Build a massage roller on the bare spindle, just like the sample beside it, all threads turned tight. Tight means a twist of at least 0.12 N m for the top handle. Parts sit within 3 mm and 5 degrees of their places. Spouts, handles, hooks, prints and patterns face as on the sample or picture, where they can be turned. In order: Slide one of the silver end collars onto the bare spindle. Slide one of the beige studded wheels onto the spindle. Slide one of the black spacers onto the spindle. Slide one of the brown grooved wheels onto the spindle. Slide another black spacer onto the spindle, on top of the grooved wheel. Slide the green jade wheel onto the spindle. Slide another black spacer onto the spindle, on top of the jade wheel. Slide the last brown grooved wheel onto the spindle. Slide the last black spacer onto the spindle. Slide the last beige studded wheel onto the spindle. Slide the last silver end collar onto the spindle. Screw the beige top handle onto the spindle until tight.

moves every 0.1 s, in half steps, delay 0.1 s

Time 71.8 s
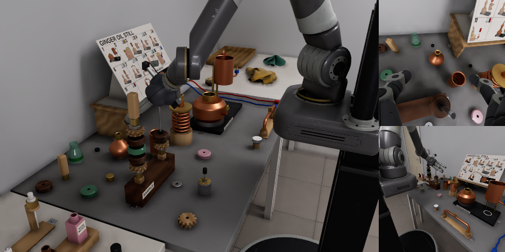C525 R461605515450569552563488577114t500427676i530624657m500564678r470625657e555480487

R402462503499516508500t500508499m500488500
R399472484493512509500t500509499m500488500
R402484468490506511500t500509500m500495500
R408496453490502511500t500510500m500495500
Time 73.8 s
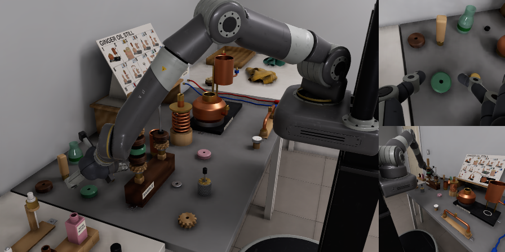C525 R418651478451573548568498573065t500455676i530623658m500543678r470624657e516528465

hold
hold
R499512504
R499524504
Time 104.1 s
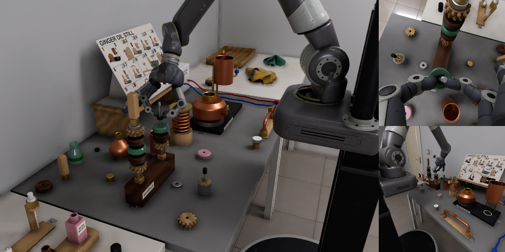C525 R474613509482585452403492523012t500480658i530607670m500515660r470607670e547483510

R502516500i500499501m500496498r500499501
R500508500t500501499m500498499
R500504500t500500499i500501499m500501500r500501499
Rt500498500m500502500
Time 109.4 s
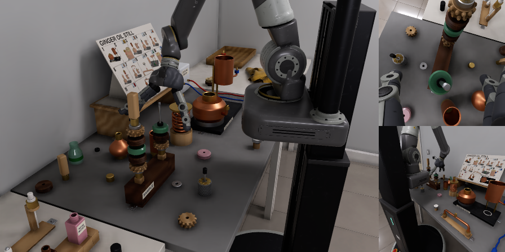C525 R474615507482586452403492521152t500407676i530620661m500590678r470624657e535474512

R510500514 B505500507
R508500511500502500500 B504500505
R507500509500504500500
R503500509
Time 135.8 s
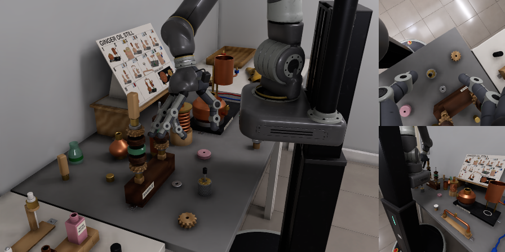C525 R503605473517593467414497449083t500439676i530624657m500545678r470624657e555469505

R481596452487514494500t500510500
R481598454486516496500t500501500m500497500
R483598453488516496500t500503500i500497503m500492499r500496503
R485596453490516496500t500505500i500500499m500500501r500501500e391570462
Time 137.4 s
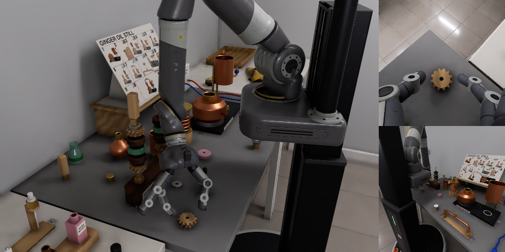C525 R496654446517582446404500471063t500455676i530625657m500542678r470625657e498500484

R502526500500500502500
R500518500t500504500m500496500
R500514500t500512500m500488500
R500510500t500512500m500488500
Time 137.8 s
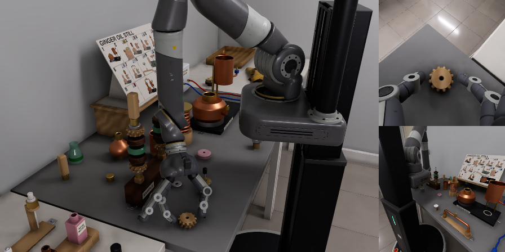C525 R496660446516582445404500471062t500456676i530625657m500541678r470625657e494505483

R500504500t500512500m500489500
Rt500502499i500498501m500496499r500499501
Rt500505498i500494505m500488496r500494505
R500502500t500510497i500493506m500481494r500493506
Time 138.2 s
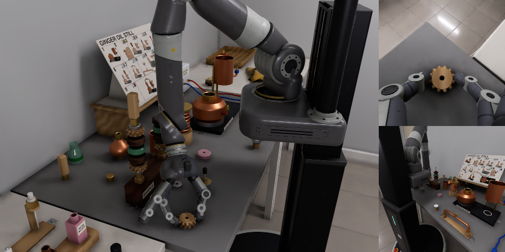C525 R496662446516582445404500471047t500464677i530624657m500534679r470624657e493506483

Rt500511497i500492506m500483495r500492506
Rt500513497i500492506m500482495r500492506
Ri500492506r500492506
Ri500492505r500492505
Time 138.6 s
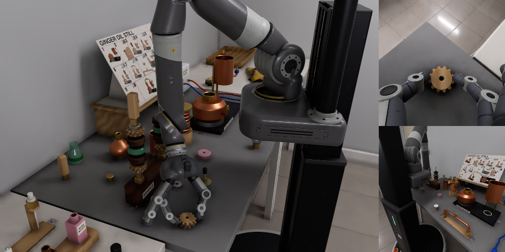C525 R496662446516582445404500471045t500464676i530614665m500532678r470615665e493507483

Rt500512497i500492505r500492505
Ri500492505r500492505
Ri500492505r500492505
Ri500492504r500492505
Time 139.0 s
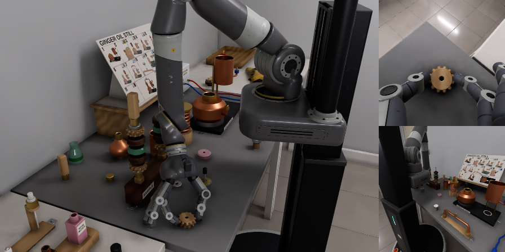C525 R496662446516582445404499471045t500464676i530604672m500532678r470611667e493506483

R502498500
R502486500i500495502r500492505
R502468500r500492505
R502442502r500492504
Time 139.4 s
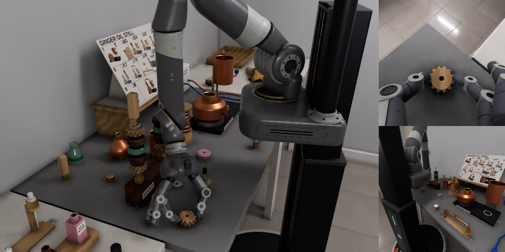C525 R496660446516582445404499471045t500464676i530597675m500532678r470606671e494505483

R503422507i500498501r500493504
R506408513500498498500r500494503
R507398517500496498500
R509396522
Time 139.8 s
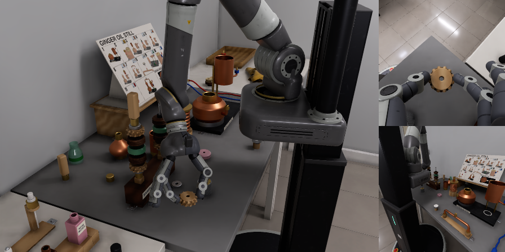C525 R497641449516582445404500471045t500464676i530595676m500532678r470596676e507491488

R512398528
R513398534498496500500
R512400538
R511404544500500498500
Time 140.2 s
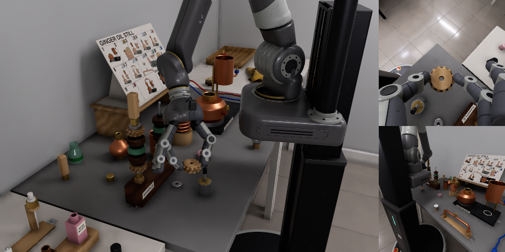C525 R499621454517582445405499469045t500464676i530594676m500532678r470595676e531475497

R512406551
R511412560500504498500
R507420570500510498500
R499438583500518498500
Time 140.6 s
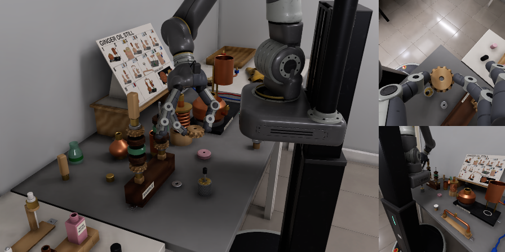C525 R502598468515582445404499473045t500464676i530594676m500532678r470595676e556469507

R490454591500526498500
R481474596498532498500
R473488597498536498500
R465496596500538498500
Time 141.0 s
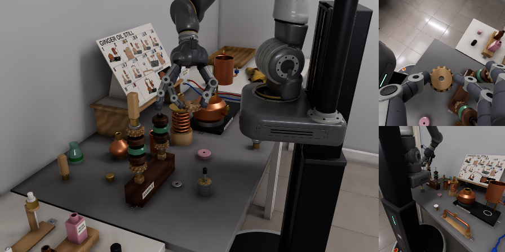C525 R499589488503582442400499494045t500464676i530594676m500532678r470595676e570468512

R459496595502536498500
R453498592502536500500
R450500585500536500500
R452504571500534500500
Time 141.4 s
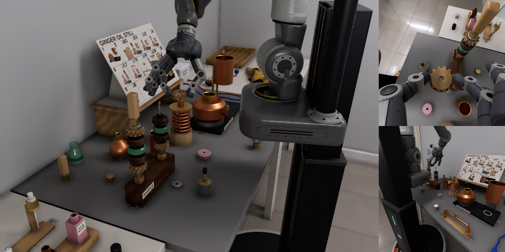C525 R489588508487582444403500522045t500464676i530594676m500532678r470595676e567468513

R456508558502528500500
R467508539502520500500
R476506523502514500500
R489504508
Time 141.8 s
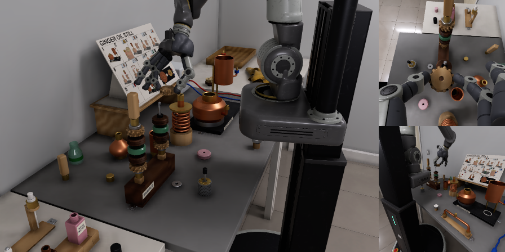C525 R481589519478582447408500539045t500464676i530594676m500532678r470595676e559469513

hold
R500500500
hold
R498500498
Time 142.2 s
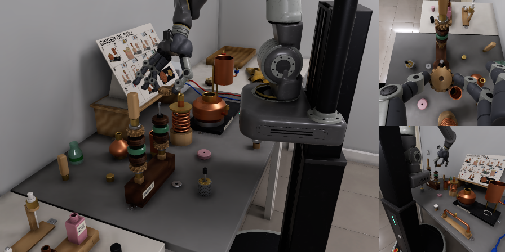C525 R479590520476582448409500542045t500464676i530594676m500532678r470595676e558469513

R494500487
R488500474
R484500463
R482502459
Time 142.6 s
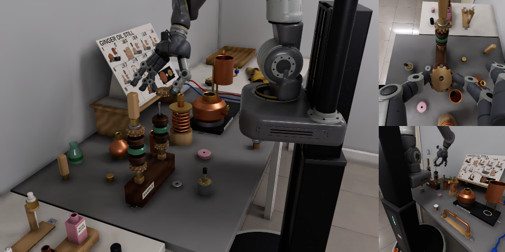C525 R478590517476582448409500542045t500464676i530594676m500532678r470595676e558469513

R485508465
R489514478
R494516489
R498514498
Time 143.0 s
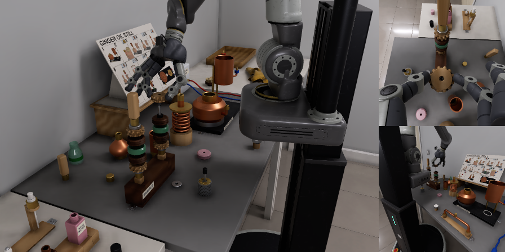C525 R474592509476582448409500542045t500464676i530594676m500532678r470595676e557469512

R500514500
R500516502
R500524502
R502534500
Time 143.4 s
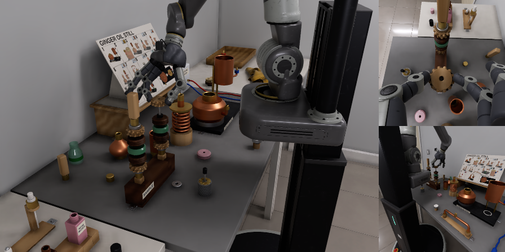C525 R474596509476582448409500542045t500464676i530594676m500532678r470595676e553469512

R500534500
R500526500
R500518500
R500512500
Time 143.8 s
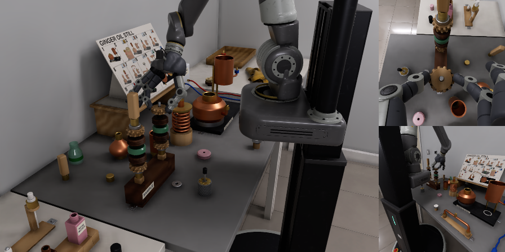C525 R474602509476582448409500542045t500464676i530594676m500532678r470595676e546470512

R500506500
hold
hold
hold
Rt500509499i500502499m500486497r500501499
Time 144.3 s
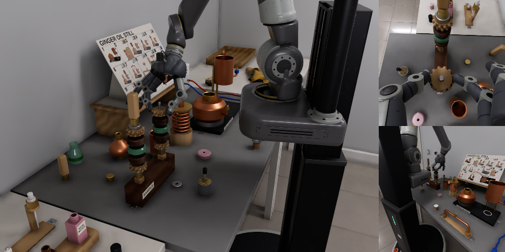C525 R474604509476582448409500542045t500464676i530594676m500532678r470595676e545471512

Rt500496503i500510495m500503503r500509495
Rt500468507i500517491m500524506r500517491
Rt500451502i500525484m500547503r500522487
Rt500452496m500550497r500518487
Ri500513490m500533494
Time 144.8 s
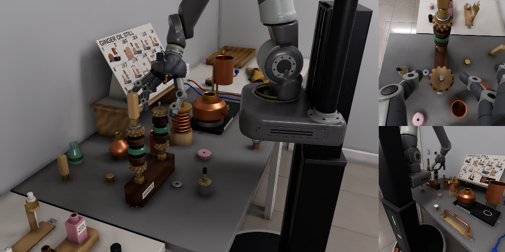C525 R474604509476582448409500542076t500448682i530607670m500547683r470608670e545471512

Rt500486496r500505496
Rt500494498m500505498
Rt500496499
R500496498502496500500t500506499m500492500r500505495
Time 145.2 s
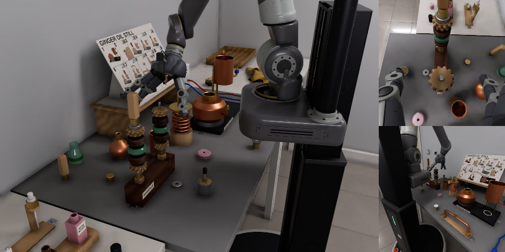C525 R474604509476582448409500542152t500409677i530625657m500589678r470620661e545471512

R503492492502492500500t500511499m500488500
R508486485502486498500t500510499m500489500r500503497
R513482480504478499500t500509499m500490499
R520478477506470499500t500508499m500489499
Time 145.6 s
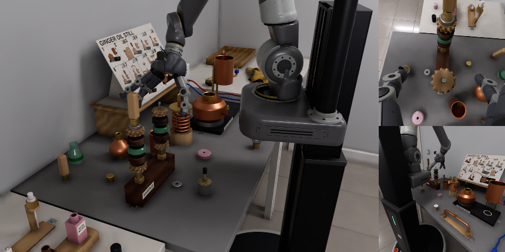C525 R475602507479583448407500536136t500418676i530625657m500578679r470620661e546470512

R526478476508466499500t500507500m500489500
R530480478508464499500t500507500m500488500
R533484481506462499500t500507500m500487500
R537490486506462501500t500508500m500488500
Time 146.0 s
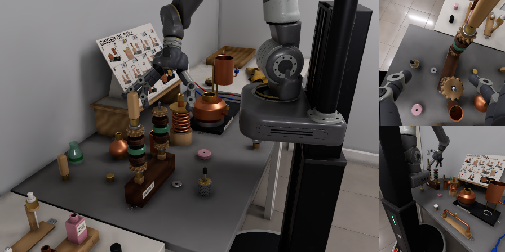C525 R480598503490585449401498515117t500426676i530625657m500566678r470620661e552469511

R538496488508464501500t500508500m500488500
R543504486508464501500t500509500m500488496
R541512486506464503500t500509500m500488491
R538518488506464503500t500510500m500487484
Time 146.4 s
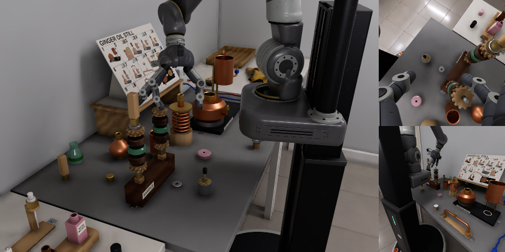C525 R489596500504588453401497486093t500434676i530625657m500551678r470620661e557469511

R537526486506464503500t500510500m500488487
R533536485506464503500t500510500m500491492
R527546484506464503500t500510496m500497497
R519552481507464505500t500511489m500497499
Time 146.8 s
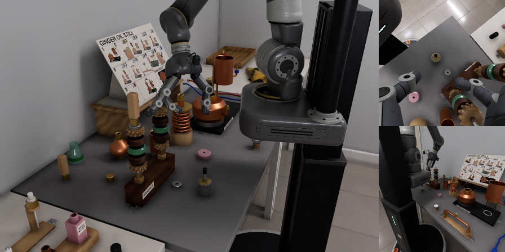C525 R499603497515591461410495456062t500447676i530625657m500532661r470620661e556469510

R513558480509466507500t500511485
R505562479509466509500t500512486
R493566479510468514500t500508495m500498499e446512469
R485568477512468516500t500500503i500498502m500494498r500502498e445516463
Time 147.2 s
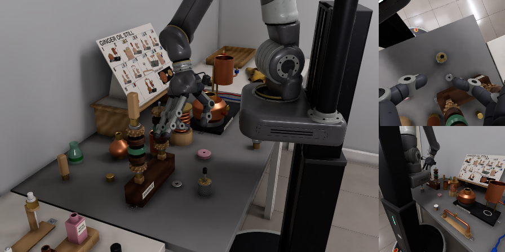C525 R502614493519593470424495435046t500460664i530625657m500530660r470620661e546470506

R481570479512468516500t500497501i500500499m500501500r500504496
R476570484511470518500t500501497i500500499m500502501
R472572487511472522500t500503496
R469572491508472524500t500503497
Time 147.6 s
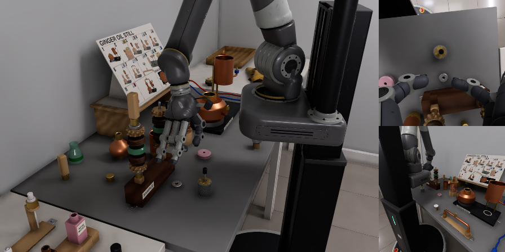C525 R498632488514598484446494416041t500464660i530621660m500528660r470620662e531475498

R468570497508472524500t500503499
R469566503507474521500i500503497r500503497
R474558508505476521500
R480544511503482517500i500503497r500503497
